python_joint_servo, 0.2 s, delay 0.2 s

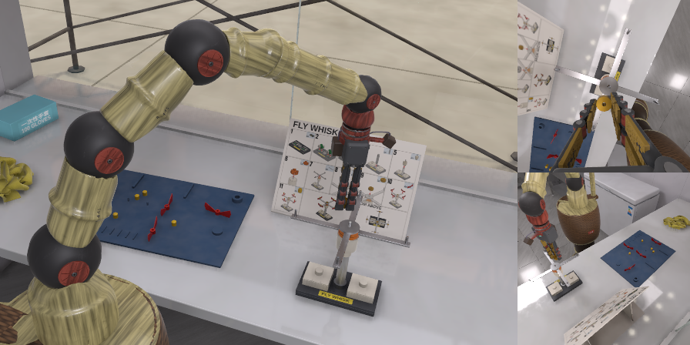R joints 38 23 20 75 1 63 -153, 549 -403 299, 0 1 -100, -91 -41 -1, 29. Torso joints 261. Base. Camera -560 -587 1094, 78 29 -55, 37 -93 4
arm.servo_j([0.667, 0.395, 0.352, 1.305, 0.014, 1.094, -2.662])
arm.gripper.move(0.029)
torso.move(0.261)
base.move(0.000, 0.000, 0.000)

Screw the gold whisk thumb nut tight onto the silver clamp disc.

arm.servo_j([0.697, 0.447, 0.361, 1.275, 0.004, 1.064, -2.798])
arm.gripper.move(0.020)
